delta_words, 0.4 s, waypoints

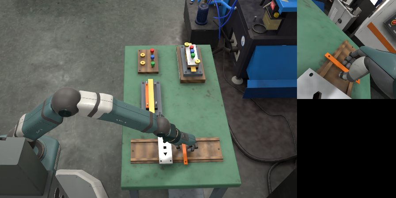R 165 1150 599, 0 100 0, 100 0 2, 25, tips 15 27 124, 24 67 125, 6 67 125. Base. Camera 1171, 1 80 60, 100 -1 0

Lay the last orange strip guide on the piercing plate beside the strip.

R right 0 tipaway 0 close 11t500506500i500496500m500494500 B499500500
